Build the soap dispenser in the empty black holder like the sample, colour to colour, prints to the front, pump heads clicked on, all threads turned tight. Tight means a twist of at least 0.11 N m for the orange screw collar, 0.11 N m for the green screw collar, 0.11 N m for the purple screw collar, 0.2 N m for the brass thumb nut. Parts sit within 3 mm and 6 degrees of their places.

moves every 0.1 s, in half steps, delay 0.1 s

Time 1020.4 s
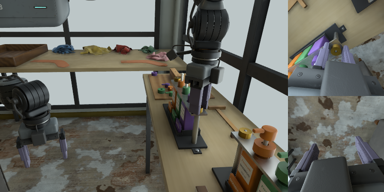C523 R430605366500600500407500463094e352556413 L542560366500600500441500419034e477463388

L500500500500388500500
L500500500500388500500
L500500500500388500500e516464514
L500500500500388500500e512476510
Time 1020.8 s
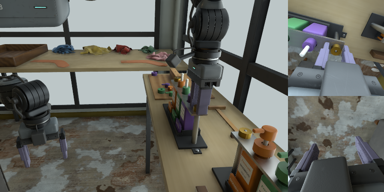C523 R430605366500600500407500463094e352556413 L542560366500600500524500403034e478458390

L500498500500388500500e502490504
L499500498500388500500e500500500
L499500498500388500500e499504498
L502500499499388498500e500500500
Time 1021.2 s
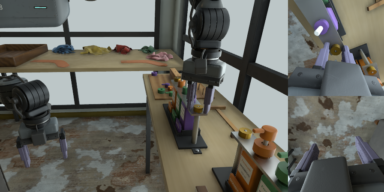C523 R430605366500600500407500463094e352556413 L542560366500600500589500455034e480455391

L502500499499388498500e500500500
L500500500500388500500e500500500
L500500500500388500500e500500500
L500500500500386500500e500500500
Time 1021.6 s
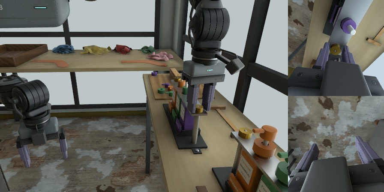C523 R430605366500600500407500463094e352556413 L542560366500600500592500538034e480455391

L500500500500386500500e500500500
L500500500500388500500e500500500
L500500500500388500500e500500500
L500500500500388500500e500500500
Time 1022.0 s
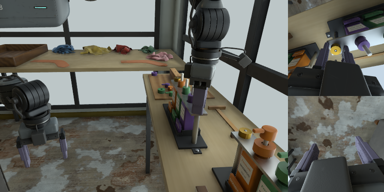C523 R430605366500600500407500463094e352556413 L542560366500600500530500595034e480455391

L500500500500388500500e500500500
L500500500500388500500e500500500
L500500500500388500500e500498500
L500500500500388500500
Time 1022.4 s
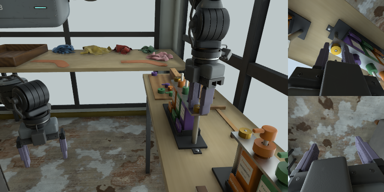C523 R430605366500600500407500463094e352556413 L542560366500600500447500585034e480455391

L500500500500388500500
L501500502500400500500
L500500500500416500500
L500500500500426500500e522468522
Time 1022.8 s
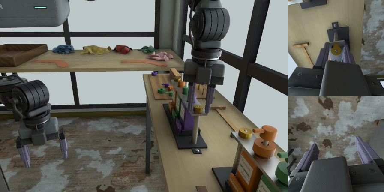C523 R430605366500600500407500463094e352556413 L542560366500600500402500519034e482450393

L500500500500452500500e526468525
L500498500500482500500
hold
hold
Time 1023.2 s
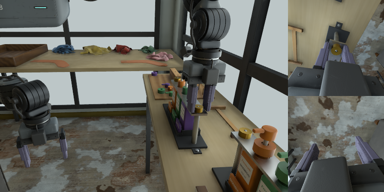C523 R430605366500600500407500463094e352556413 L542560366500600500402500481034e486445397

hold
L501500502500500500481
hold
L500500500
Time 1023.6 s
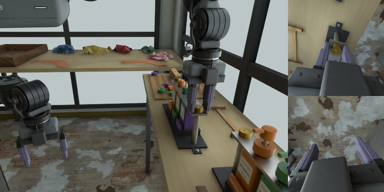C523 R430605366500600500407500463094e352556413 L542560366500600500402500481034e486445397

hold
hold
hold
L502500499500504500500
L502500499500540500500
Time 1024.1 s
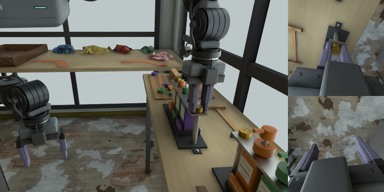C523 R430605366500600500407500463094e352556413 L542560366500600500402500481024e486445397

L502500499500584500500
L502500499500608500500e474536475
L503500501499614498500e468556467
L502500499499614498500
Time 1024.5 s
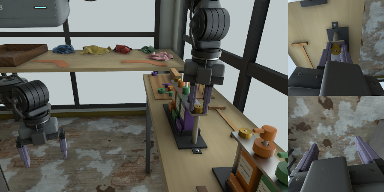C523 R430605366500600500407500463094e352556413 L542560366500600500406500534024e483449394

L502502499502614499500
L500502500502614499500
L500500500500614500500
L500500500500614500500
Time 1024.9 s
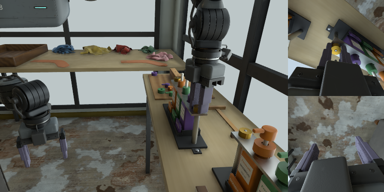C523 R430605366500600500407500463094e352556413 L542560366500600500466500594023e479458390

L500500500499612498500
L500500500499612498500e490522494
L500500500500614500500e496510497
L499500503500614500500e496510497
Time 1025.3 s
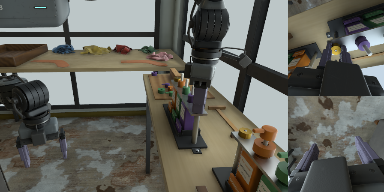C523 R430605366500600500407500463094e352556413 L542560366500600500550500587023e476465388

L501500502500612500500e497500499
L501500502500612500500e501494502
L501500502500614500500e500500500
L501500502500614500500e500500500
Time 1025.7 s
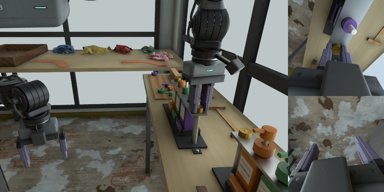C523 R430605366500600500407500463094e352557413 L542560366500600500598500518023e476465388

L502500504500612500500e500500500
L502500504500614500500e500502500
L502500504500614500500e500502500
L504500503500614500500e500498500
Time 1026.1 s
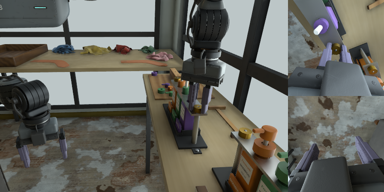C523 R430605366500600500407500463094e352556413 L541560366500600500577500436023e476465388

L504500503500612500500e503498501
L504500503500612500500e503502501
L504500503500614500500e503502501
L504500500500614500500e503498501
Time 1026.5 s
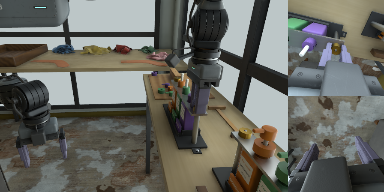C523 R430605366500600500407500463094e352556413 L541560366500600500500500400023e476465388

L504500500500612500500e503500501
L504500500500614500500e503502501
L504500500500612500500e499510498
L503500501500576500500
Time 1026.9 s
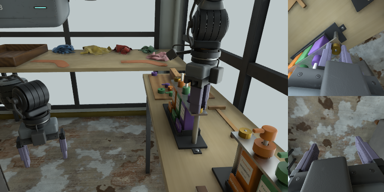C523 R430605366500600500407500463094e352556413 L542560366500600500424500435024e476465388

L501502502500530500500
hold
hold
L501502502500530500500
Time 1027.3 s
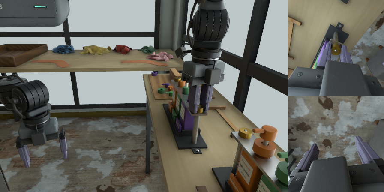C523 R430605366500600500407500463094e352556413 L542560366500600500407500464025e476467387

L501502502500554500500e500508500
L501500502500540500500
hold
L503500501
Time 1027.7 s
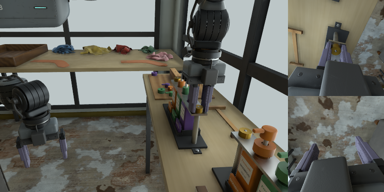C523 R430605366500600500407500463094e352557413 L542560366499600500401499489024e476468387

hold
L503500501502500499510
hold
L503500501499498498500
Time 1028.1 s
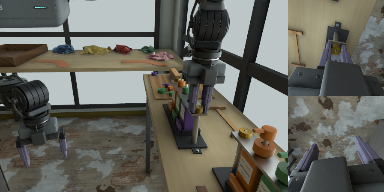C523 R430605366500600500407500463094e352556413 L542560366499600500400500490024e476468387

hold
L500500500
hold
L499500498500492500500
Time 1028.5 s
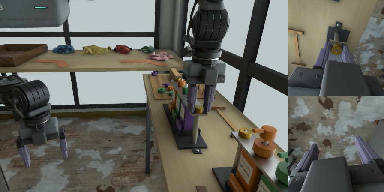C523 R430605366500600500407500463094e352556413 L542560366500600500401500489034e475468387

L500500500500456500500
L500500500500418500500
L500500500500400500500
L500500500500404500500e510472506
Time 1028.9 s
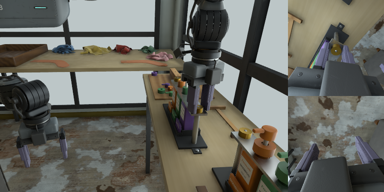C523 R430605366500600500407500463094e352556413 L542560366500600500414500449034e476467387

L500500500500442500500
L500498500500480500500
hold
hold
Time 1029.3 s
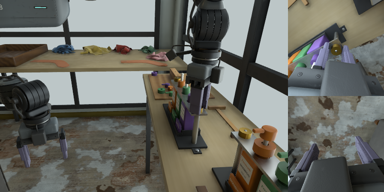C523 R430605366500600500407500463094e352556413 L542560366500600500438500421034e477463388

L500500500500502500481
hold
hold
hold
hold
